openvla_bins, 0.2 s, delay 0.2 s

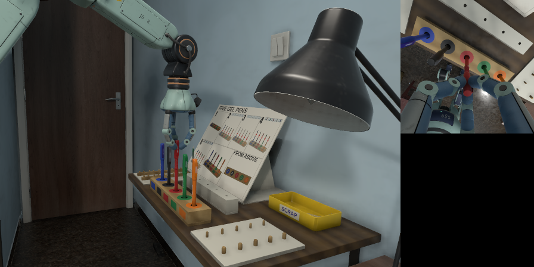R -64 29 828, -4 99 13, 44 14 -89, 6, tips 0 -11 146, 9 5 146, -11 7 146. Base. Camera 309, 2 -99 -13

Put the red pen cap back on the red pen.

128 135 129 128 128 128 0 128 128 128 128 128 128 128 128 128 128 128 128
